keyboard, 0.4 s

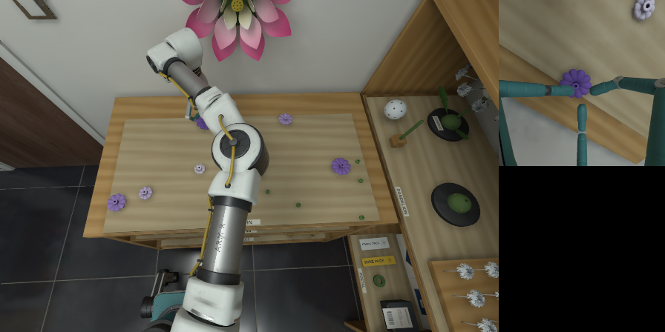R -163 733 537, 0 100 -1, -99 0 -15, 27, tips 0 -20 167, 17 10 167, -17 10 168. Base. Camera 1587, 2 91 40, 100 -2 0

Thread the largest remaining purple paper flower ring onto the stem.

> f30 w16 x1
